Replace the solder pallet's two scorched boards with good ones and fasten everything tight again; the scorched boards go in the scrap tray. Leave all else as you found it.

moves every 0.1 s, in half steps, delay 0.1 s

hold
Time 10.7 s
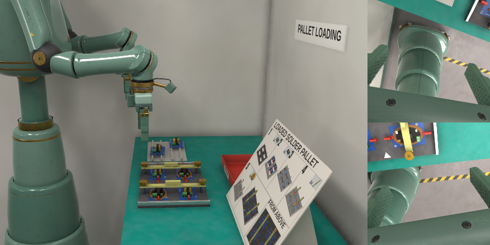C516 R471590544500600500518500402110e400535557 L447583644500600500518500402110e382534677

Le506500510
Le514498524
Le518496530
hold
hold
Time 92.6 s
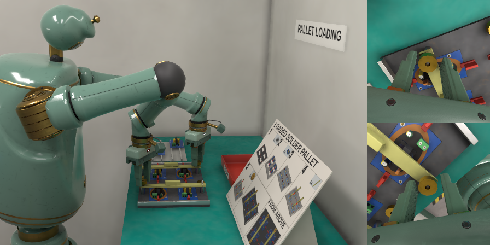C516 R469636558500600500441500419034e491541502 L515636601500600500441500419034e461576650

R500498500500610498500e506516488 L500500500500612500500
R500498500500610498500 L498500500502610498500
R498500500502612500500 L498500500502610498500
R500500500502612500500 L498500500500610500500
R500500500500610500500 L500500500500610500500
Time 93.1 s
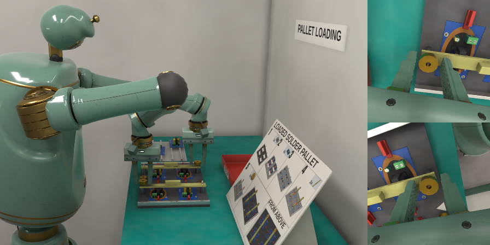C516 R470636558500600500401500512034e493548498 L515636601500600500401500511034e460581650

R498500500500612500500e504524492 L500498500500612500500
R498498500500612498500 L498498500500612500500
R498498500500610498500 L498500498500612500500
R498500500500610500500 L500500498500612498500
R498500500500610500500 L500500500500610498500
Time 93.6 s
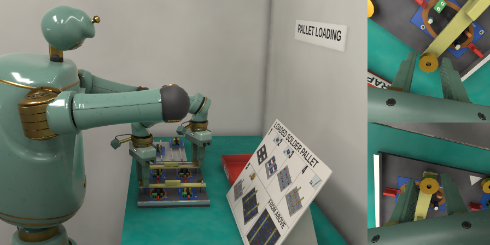C516 R470636558500600500451500587034e494555495 L515636601500600500451500587034e460586648

R500500500500612500500 L498498500502612500500
R500500500500610500500 L498498500502610500500
R500500500500604500500 L500500500500602500500e494522490
R498500500500566500500 L500500500500566500500
R498500500500522500500
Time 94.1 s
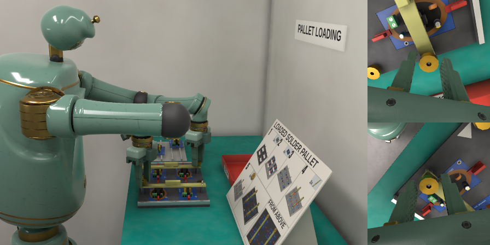C516 R470636558500600500558500582034e495565492 L515636601500600500558500582034e459591646

hold
R500498500
R500498500500496498466 L498498500500496500466
R500498500500476498500 L498498500500476500500
R498500500500450500500 L500498500500452500500
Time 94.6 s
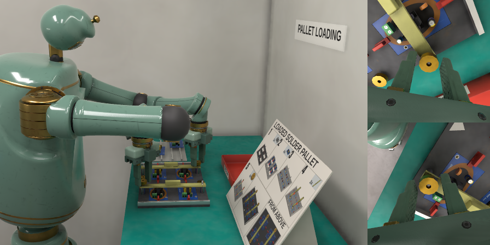C516 R470636558500600500566500576034e495565492 L515636601500600500565500576034e459592646

R498500500500422500500 L498498500498422500500
R498500500500400500500 L498498500500400498500
R498500500500392500500e500460510 L498498500500392500500
R498500500500390500500 L498498500498390500500
R498500498498390500500 L498498500500390500500
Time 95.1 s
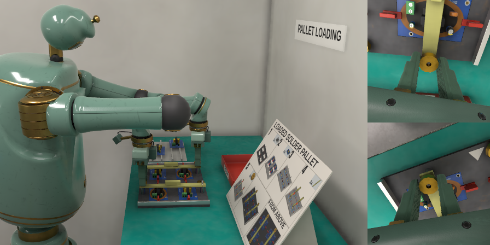C516 R470636558500600500506500600025e495558494 L515636601500600500506500600025e459588648

R498500498498388500500 L498498500500388500500
R498500498498390500500 L498498498500390500500
R498500498498390500500 L498498498500390500500
R498500498498388500500 L498498500498388500500
R498500498498390500500 L498498500498390500500
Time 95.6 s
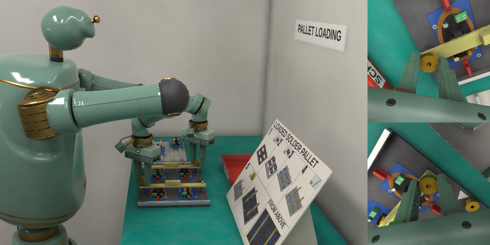C516 R470636558500600500411500546025e494550497 L515636601500600500411500546025e460582649

R498500498498388500500 L498498500500388500500
R498500498500390500500 L500498498500388500500e502488502
R500500496500388500500 L500498498500388500500
R500500496498388498500 L500498498500388500500
R500500498498390498500 L498498500500390500500
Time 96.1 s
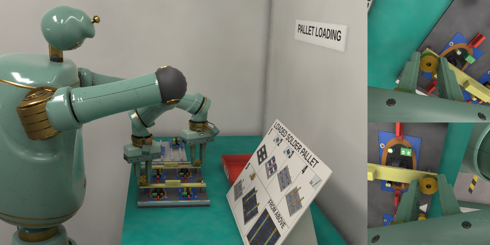C516 R469636558500600501416500446025e492543500 L515636601500600500416500446025e461578650

R500500498500388500500 L498498500500388500500
R500500498500388500500 L500498498500390500500
R500500498498388500500 L500498498500388500500
R500500498498390500500 L500498498498388500500
R500500498500388500500e492478514 L500498498498388500500
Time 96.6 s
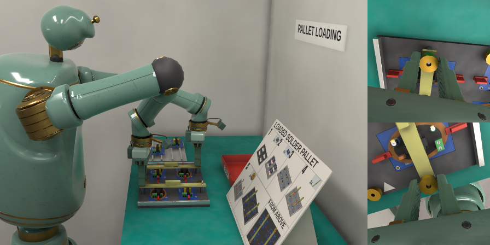C516 R469636558500600500504500400025e490538504 L515636601500600500504500400025e462572650

R500500498500388500500 L500498498500390500500
R500500498500388498500 L500498498500390500500
R500500498500388498500 L500498498500388500500
R500500498498398500500 L500498498500396500500
R500500498498434500500 L500498498500434500500
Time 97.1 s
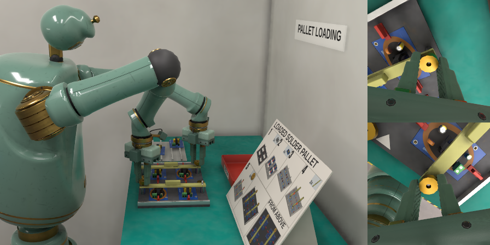C516 R469636558500600501589500453025e488533506 L515636601500600500588500453025e463567650

L500498498500478500500
hold
hold
R500500500500522500514 L500498498500524500515
R500500500500550498509 L500498498500552500509
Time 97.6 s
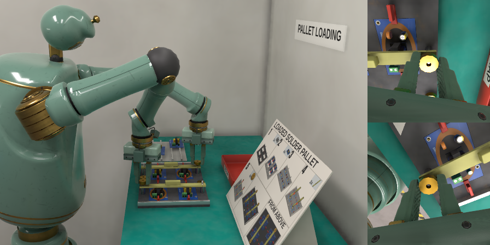C516 R470636558500600500598500481025e488533507 L515636601500600500598500481025e463565650

R500500498500578498500 L498500500500580500500
R498500500500600500500 L498500502500600500500
R498500500500610500500 L498500502500610500500
R500500500500612500500 L500500500500610500500
R498498500500612500500 L500500500500612500500
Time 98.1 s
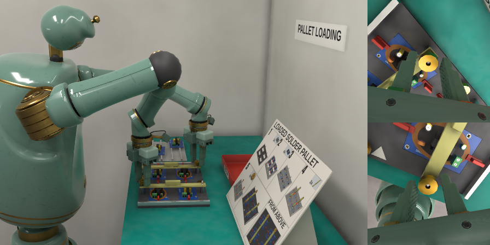C516 R470636558500600500558500419034e489535505 L515636601500600500558500419034e463569650

R498498500502610500500 L500500500500610500500
R500500500502610500500 L498498500500610498500
R500500500500612500500e506514490 L498498498500612498500
R498500500500612500500 L500500500500612500500
R498500500500610498500 L500500500502610500500
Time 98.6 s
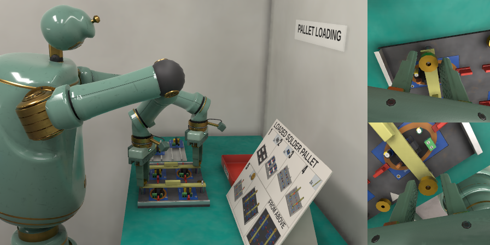C516 R470636558500600500468500405034e491540502 L515635601500600500468500405034e461575651

R498500500500610498500 L498500500502610500500
R500498500502612500500 L498498500500612500500
R500498500502610500500 L498500500500610500500
R500500500500612500500 L500500500500612498500
R500500500500612500500e504522494 L500500500500612498500
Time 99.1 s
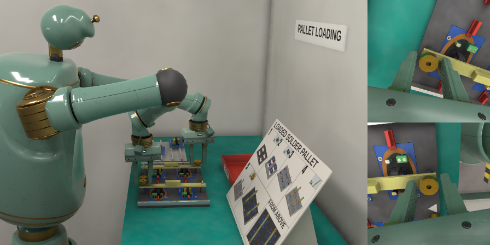C516 R470636558500600500401500490034e493546499 L515635601500600500401500490034e461580650

R498500500500612500500 L500498500502612500500
R498498500500612498500 L498498500502612500500
R498500498500610498500 L498498498500610500500
R498500500500610500500 L498500500500612500500
R498500500502610500500 L500500500500612498500
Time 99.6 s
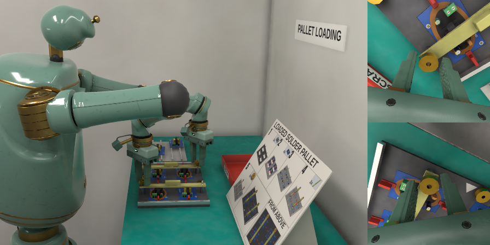C516 R470636558500600500442500581034e494552496 L515635601500600500442500581034e460585649

R500500500500610500500 L500500500500610500500e494526490
R500498500500610500500 L500498498500610500500
R498498502500612500500 L498500500500612500500
R498500500500604500500 L498500500500602498500
R500500500500566500500 L500500500500564498500
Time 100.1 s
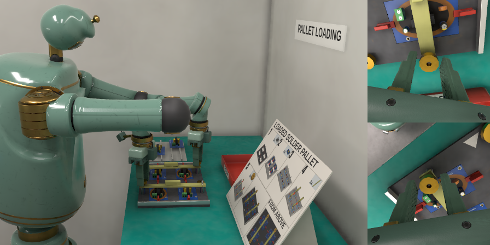C516 R470636558500600500541500591034e495562493 L515636601500600500541500591034e459591646

R500500500500524498500 L500500498500524500500
L498498500
hold
R498498500500494500466 L498498500500496500466
R498500500500476500500 L500500500500476500500
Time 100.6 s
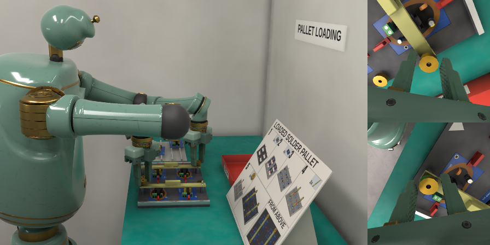C516 R470636558501600500566500575034e495565492 L515636601500600500566500575034e458592646

R500500498500452500500e500478504 L500500500500452500500
R500500498500422500500 L500500500500422500500
R500500498500400500500 L500500500500400500500
R500500498498390500500 L500500500500390500500
R500500498498388500500 L500500500500388500500
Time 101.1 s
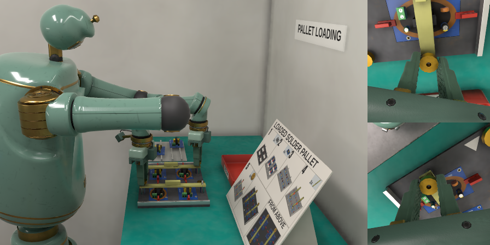C516 R469636558500600501517499599023e495559494 L515636601500600500517500599024e459589647

R500500500500388500500 L500500500500388500500
R500500500500388500500 L500500500500388500500
R500500500498388500500 L500500500500388500500
R500500500498390500500 L500500500500390500500
R500500500500388500500 L500500500500388500500
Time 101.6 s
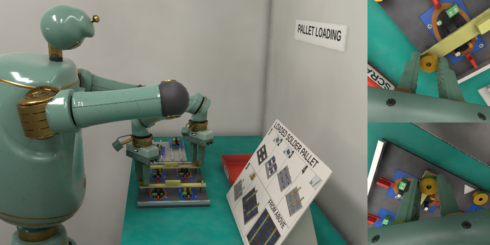C516 R469636558500600500430500571023e494551497 L515635601500600500430500571024e460584649

R500500500500388500500 L500500500500388500500
R500500500500388498500 L500500500498388500500
R500500500500388500500 L500500500498388500500
R498500500500388500500 L500500500500388500500
R498500500500388500500e490472520 L498500500500390500500
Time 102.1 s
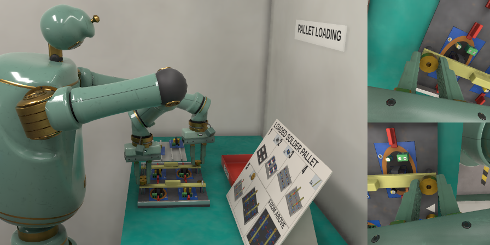C516 R470636558500600500406500465023e492544500 L515635601500600500406500465024e461578650

R498500498498390500500 L498500500500390500500
R498500498500390500500 L498498500500388500500
R498500498500390500500 L498498498500388500500
R498498498498388500500 L498498498500390500500
R498498498498390500500 L498496498498392500500
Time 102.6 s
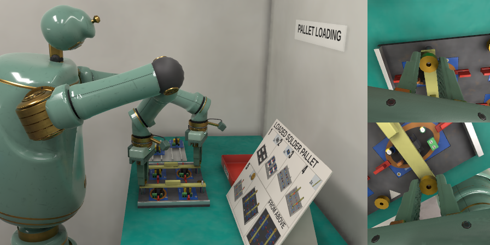C516 R470636558500600501473501404023e490538503 L515635601500600500474500403024e462573651

R498498498500390500500 L498496498498390500500
R498496498500388498500 L498496498500388500500
R498496498498390498500 L498494500500390500500
R498496498498388500500 L498494498498388500500
R498498498498396500500 L500496498498396500500
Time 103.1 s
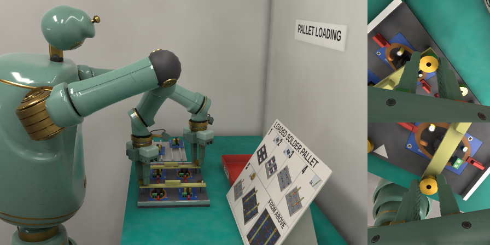C516 R470635558500600501570500429023e488533506 L515635601500600501570500428024e463567650

R498498498500436500500 L500498500500436500500
hold
hold
L498498498500500500500
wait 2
R498486498 L498486498
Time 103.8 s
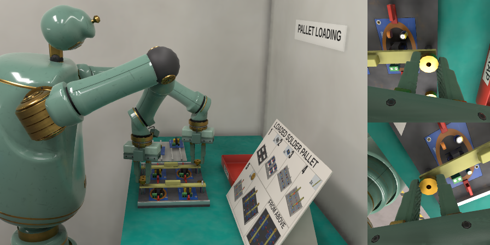C516 R470635558500600501598500481023e487532507 L515635601500600500598500481024e463564650

R498476500 L498476498
R498476510 L500474488
R498484524500500500500 L500484474
R497502546 L503504454
R495522560 L505522442
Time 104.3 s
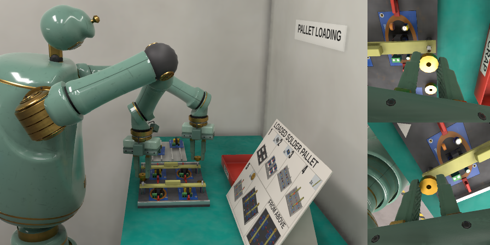C516 R469631561500600500598500481023e486530507 L515630598500600500598500481024e464561649

R495538552500500500500 L503538450
R497548534 L501548466
R498544516 L500544482
R500534506 L500534494
R500522502 L500522500
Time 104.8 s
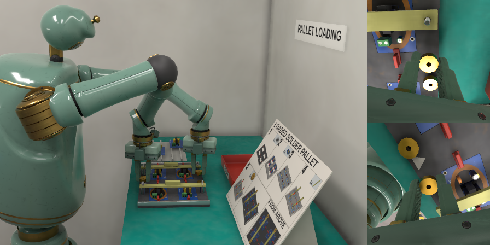C516 R469640571500600499598500481023e486539519 L516639587500600500598500481024e468567639

R498512500 L498512500
R498506498 L498506500
R498502498500500500514 L498502500500500500515
R500500500500500500513 L498500500500500500512
R500500500
